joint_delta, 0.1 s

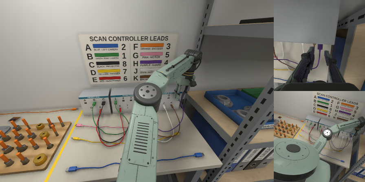R joints 8 110 89 47 -100 -105 -59, 783 -344 125, 4 4 -100, 4 -100 -4, 31. Torso joints 596. Base. Camera 246 -11 489, 86 -10 -49, -11 -99 0

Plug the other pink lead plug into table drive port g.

R423523483588468492443503 T501 B500500500
